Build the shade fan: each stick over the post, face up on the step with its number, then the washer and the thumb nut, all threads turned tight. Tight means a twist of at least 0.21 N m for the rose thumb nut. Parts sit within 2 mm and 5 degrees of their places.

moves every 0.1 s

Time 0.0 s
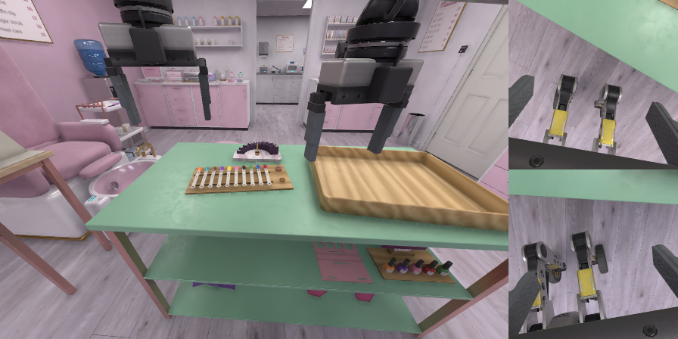C532 R541532313500600500597500523110e604491281 L468522327500600500597500523110e434480265 E487532

hold
R500497500 L500497500
R500490500e500491500 L500490500e500491500
R500482500e500482500 L500482500e500482500
R500478500e500478500 L500478500e500478500
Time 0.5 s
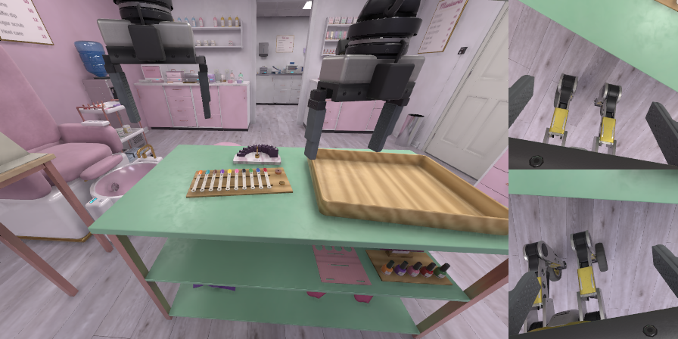C532 R535525312500600500597500522110e597486279 L462515327500600500598500522110e428475264 E487532

R500478500e500479500 L500478500e500479500
R500482500e500480500 L500482500e499480500
R500490500e501487500 L500490500e499486500
hold
hold
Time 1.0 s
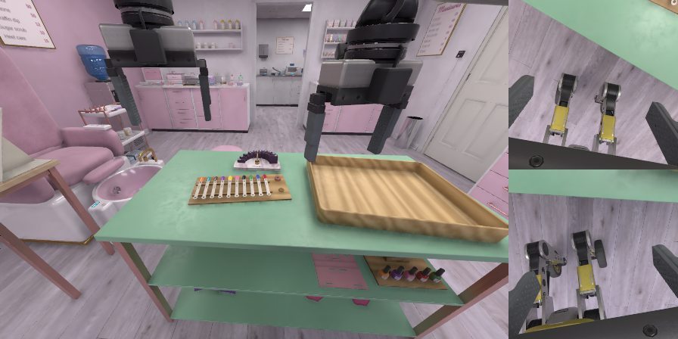C532 R535537312500600500597500523110e598496280 L462527327500600500598500522110e428485264 E487532

hold
hold
B500500501
B502500506
B505500516
B508500527
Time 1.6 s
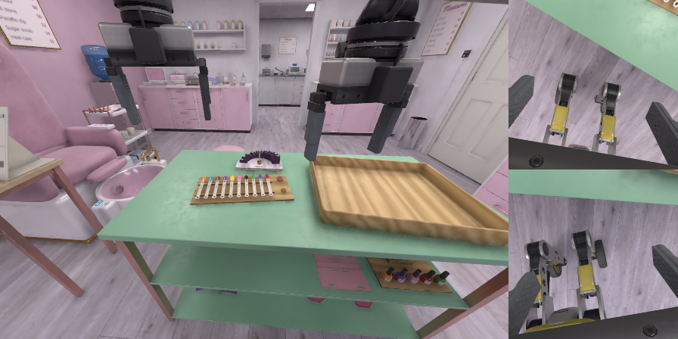C531 R535530318500600500597500523110e597489287 L462520332500600500597500522110e428478270 E487532

B511500537
R499500500 L499500500 B514501547
B517501556
L498500500 B519501563
B520501568
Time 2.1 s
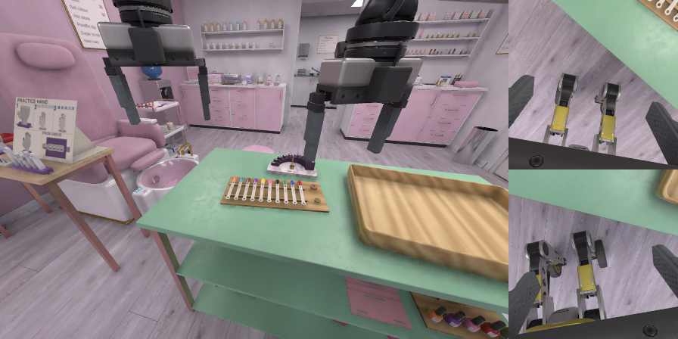C532 R534534313500600500597500525110e598493282 L461524326500600500597500525110e428482262 E487532

B521502573
R499500500 B522502576
B523502578
B524501578
B523501577
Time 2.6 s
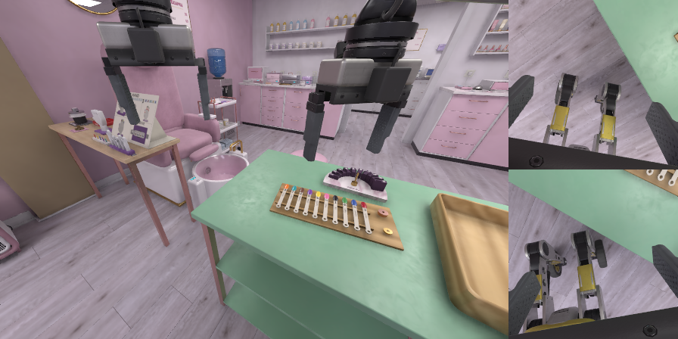C532 R530532313500600500597500526110e594490283 L457521325500600500597500526110e425480261 E487532

B522502575
B520502570
B519501564
B517501557
B515501549
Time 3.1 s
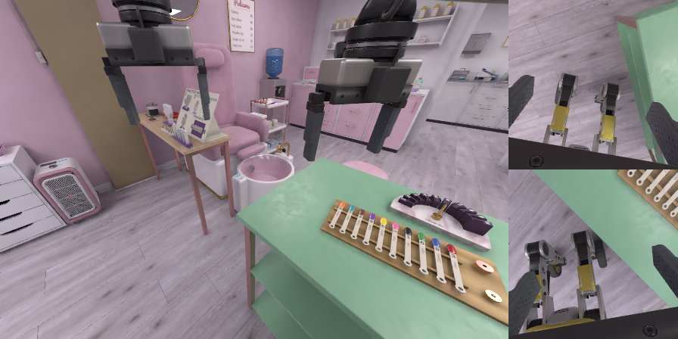C532 R532529315501600500597500525110e596487284 L459519327500600500597500525110e427477263 E487532

B512500540
B509500530
R502500500 L502500500 B505500520
B502500509
R501500499
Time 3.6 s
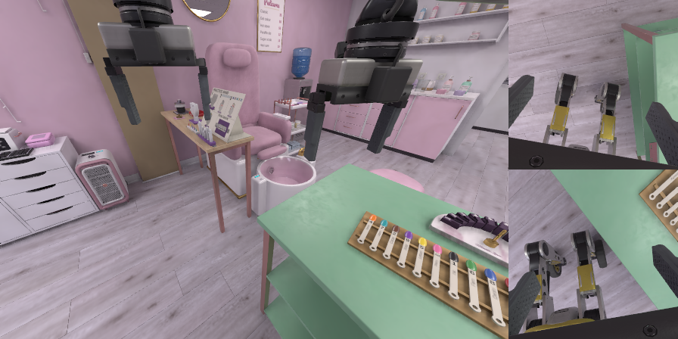C532 R537533313501600500597499523110e600491281 L464523327500600500597500523110e430481264 E487532

hold
hold
hold
E495500
E477500
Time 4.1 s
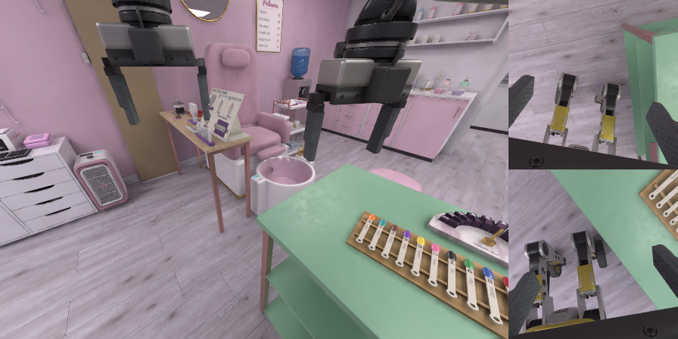C532 R536533313500600500597500523110e599491281 L463523327500600500597500523110e430481264 E486532

E448499
E414499
E385499
E365499
E358498
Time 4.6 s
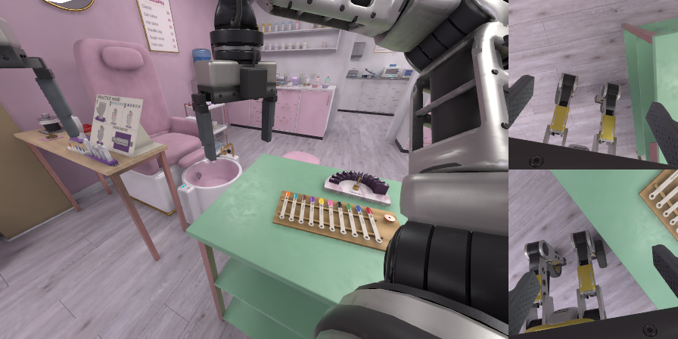C532 R495533321500600500578500563110e566491319 L423523302500600500578500562110e419481231 E456531

E364498
E383499
E412499
E447500
hold
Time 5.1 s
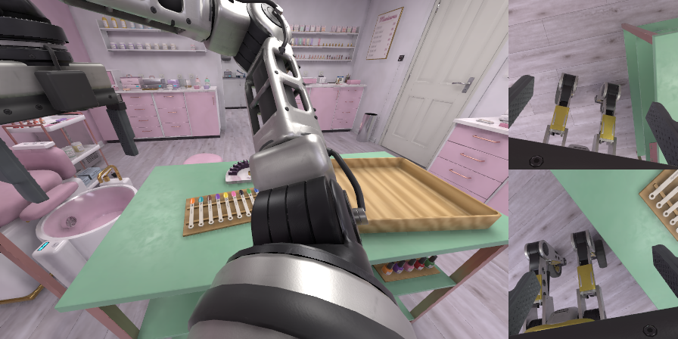C531 R445532302500600500529500596110e504490340 L396522246500600500529500596110e433480185 E425531

hold
hold
hold
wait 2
L499500494
L498500485
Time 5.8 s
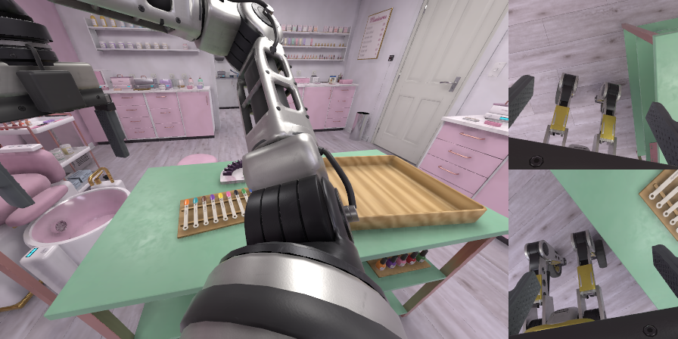C531 R443532299500600500525500597110e500491339 L396522240500600500525500597110e436480181 E424531

L495500471
L493500458
L492500446e505499456
L491500438
L491499437e502511450
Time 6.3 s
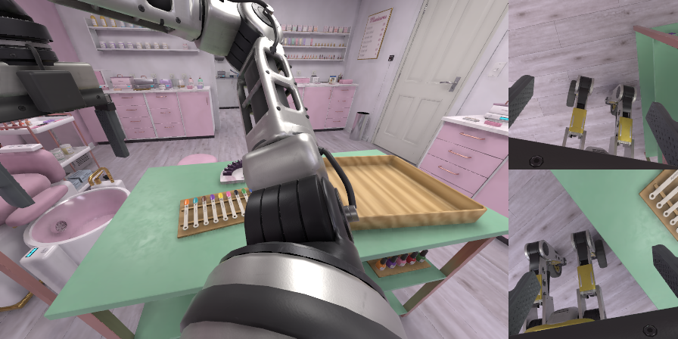C531 R443532299500600500525500597110e501491339 L392522215500600500525500597110e437480160 E424531

L491500440e502514456
L492500450e505511467
L494500462e505508477
L496500475e503505485
L497500484
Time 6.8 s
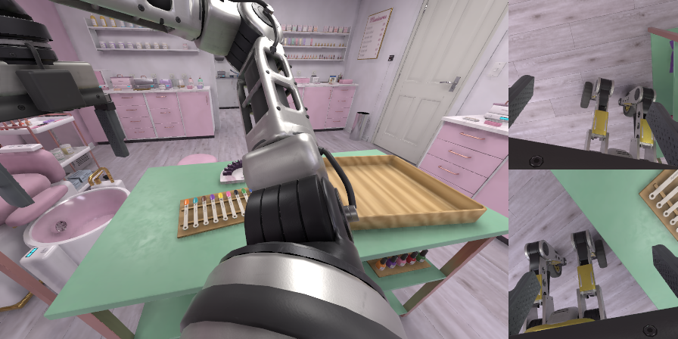C531 R443532299500600500525500597110e500491339 L388522191500600500525500597110e439486143 E424531

hold
L500500498
hold
hold
hold
R500501497498501500500
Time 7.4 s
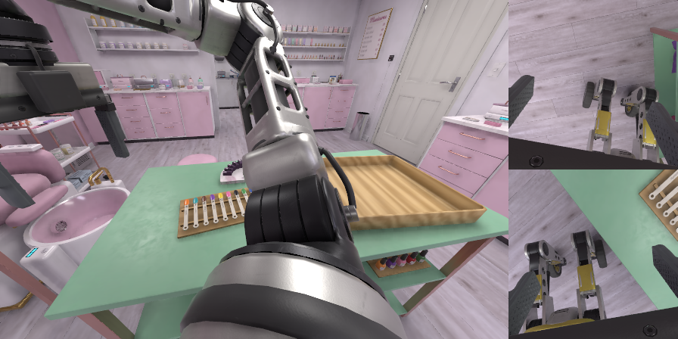C531 R443532299500600500525500597110e500491339 L388522189500600500525500597110e439486141 E424531

R500502493495502500500
R501502488491503500500
R501502483487505500500
R501501478484506500500
R502498474480508499500
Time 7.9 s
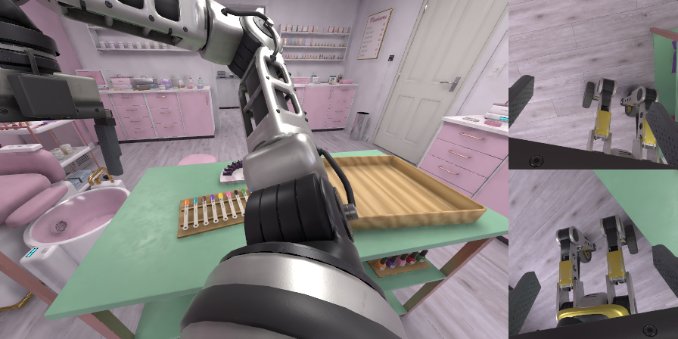C531 R443533289499597477533521592110e501494342 L388522189500600500525500597110e439486141 E424531

R503494470476510498500
R503490467473512497500
R503483466470515494500
R503475467467517491500
R502467471463518489500
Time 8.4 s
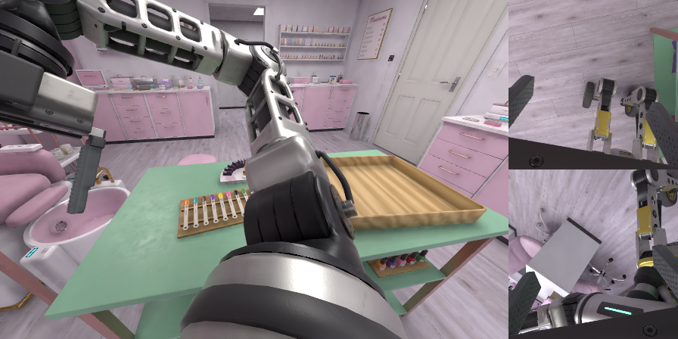C531 R445524272495571430559559555110e505504348 L388522189500600500525500597110e439486142 E424531

R500459476461519485500
R497451485458520481500
R495446495456521477500
R492443508454520473500
R488443523452519470500
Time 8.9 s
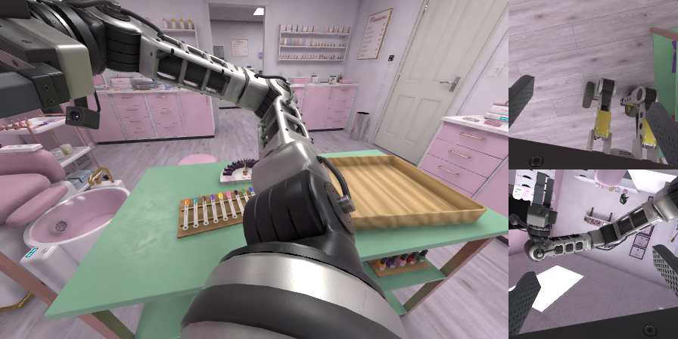C531 R442496269476504403590539480110e513518353 L388522189500600500525500597110e439486141 E424531

R483446538450518467500
R481455552448516464500
R480467564446514462500
R480482573444511461500
R483499578443509461500
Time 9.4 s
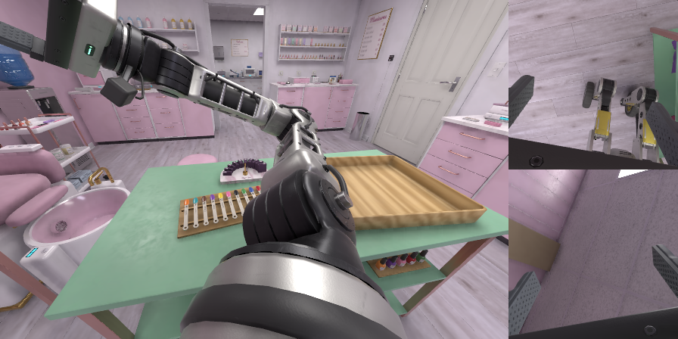C531 R431478301434452442573440466110e528534354 L388522189500600500525500597110e439486141 E424531

R486518578443508462500
R492534575442508462500
R499549568441507463500e539514484
R508562556442506464500e537513481
R517570543442507466500e536512479
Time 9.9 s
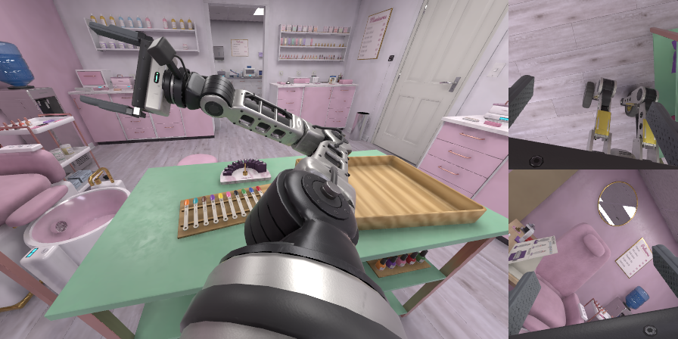C531 R431503337402481497515417553110e548545346 L388523189500600500525500597110e439486141 E424531

R524576529444509467500
R528575521448511468500
R528570516453514469500
R526565511458516471500e511495492
R526559507463518473500e504495497
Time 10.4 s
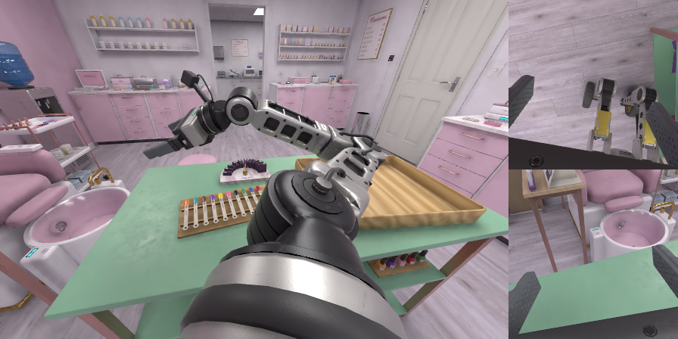C531 R446541347411543512508489599110e561546337 L388523189500600500525500597110e439486141 E424531

R528554505467520474500e503494499
R532548502470522475500e500493500
R535543500473523475500e500494501
R537537498477524476500e500494501
R537530497481523478500e500492500
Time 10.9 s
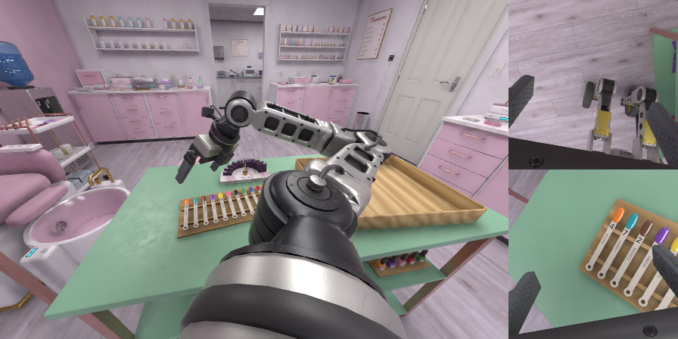C531 R462563347442581511548523585110e563543336 L388522189500600500525500597110e439486142 E424531

R537525496483522479500e501493500
R536521496486522480500e501493500
R533516496489521482500e501495500
R531511496491518483500e499495501
R528509496493516485500e498497501
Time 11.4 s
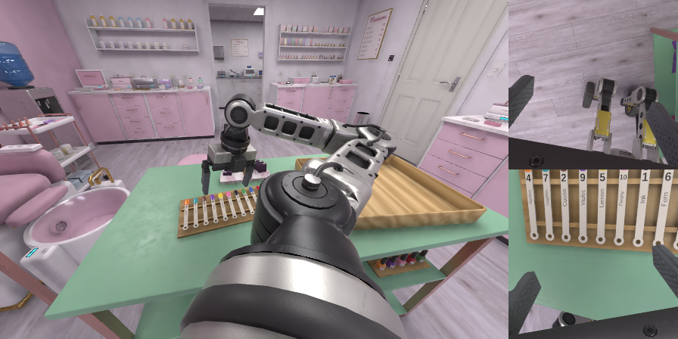C531 R483574345480598504586516549110e563540336 L388522189500600500525500597110e439486142 E424531

R524506496495514487500e501496500
R521504496496512489500e499496500
R518503497497510490500e498497501
R514502498498508492500e499499501
R509501499499505495500
